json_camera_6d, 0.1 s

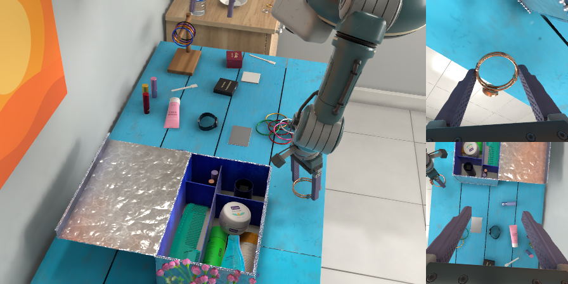R -4 -316 1283, -13 95 29, -98 -17 12, 80. L 239 115 1393, 11 69 72, -55 -56 62, 66. Camera 1041, 4 -76 -65
{"right": {"position": [-0.004, -0.316, 1.283], "rotation": [-0.159, 0.266, -0.951, -0.979, -0.165, 0.118], "gripper": 0.080}, "left": {"position": [0.239, 0.115, 1.393], "rotation": [-0.828, 0.464, -0.315, -0.549, -0.561, 0.619], "gripper": 0.066}}

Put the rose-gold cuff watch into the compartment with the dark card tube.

{"right": {"position": [-0.004, -0.316, 1.282], "rotation": [-0.160, 0.266, -0.951, -0.979, -0.166, 0.118], "gripper": 0.080}, "left": {"position": [0.242, 0.070, 1.354], "rotation": [-0.790, 0.490, -0.370, -0.606, -0.531, 0.592], "gripper": 0.064}}
